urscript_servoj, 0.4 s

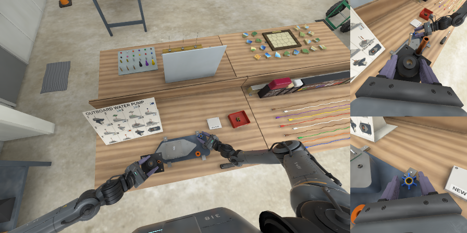R joints 30 43 -118 69 46 0 -118, 377 -242 34, 69 49 -54, 63 -77 9, 51. L joints 17 71 -83 136 4 -22 -147, 249 106 272, 37 -67 -64, -88 -48 0, 59. Torso joints 659. Base. Head -12 69. Camera 215 -11 966, 35 -7 -93, -20 -98 0
servoj([0.5240, 0.7466, -2.0663, 1.1964, 0.8031, -0.0061, -2.0623]) # right
rq_move(116) # right
servoj([0.2959, 1.2397, -1.4558, 2.3661, 0.0676, -0.3854, -2.5672]) # left
rq_move(95) # left
set_torso([0.659])
set_base([0.000, 0.000, 0.0000])
set_head([-0.2020, 1.1999])

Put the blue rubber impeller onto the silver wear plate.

servoj([0.5257, 0.7404, -2.0642, 1.1879, 0.7966, -0.0042, -2.0587]) # right
rq_move(124) # right
servoj([0.2954, 1.2411, -1.4558, 2.3667, 0.0685, -0.3832, -2.5673]) # left
rq_move(122) # left
set_base([0.000, 0.000, -0.0002])
